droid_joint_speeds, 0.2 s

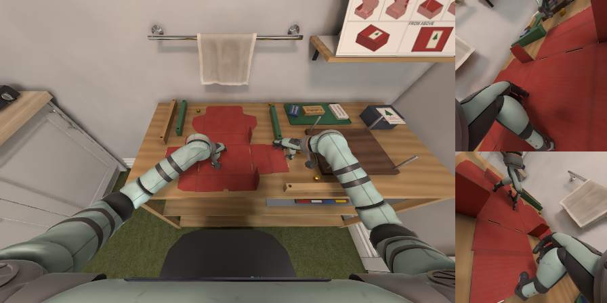R joints 18 37 -10 101 82 -76 -7, 482 -228 46, 10 12 -99, 67 72 15, 27, tips 13 12 91, 13 66 91, 5 37 62. L joints 35 22 -42 97 47 -82 46, 479 36 10, -1 1 -100, -85 52 1, 61, tips 12 9 102, 13 -91 103, 5 -37 63. Torso joints 285. Base. Head 0 50. Camera 108 0 583, 58 0 -82, 0 -100 0

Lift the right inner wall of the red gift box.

[0.14, 0.03, 0.04, -0.66, 0.19, 0.12, -0.55, 0.67, 0.000, 0.000, 0.000, 0.000, 0.000, 0.000, 0.000, 0.000, 0.000, 0.00, 0.00, 0.00, 0.00, 0.00, 0.00, 0.00, 0.43, 0.000, 0.000, 0.000, 0.000, 0.000, 0.000, 0.000, 0.000, 0.000, 0.000, 0.000, 0.000, 0.00, 0.00, 0.00]
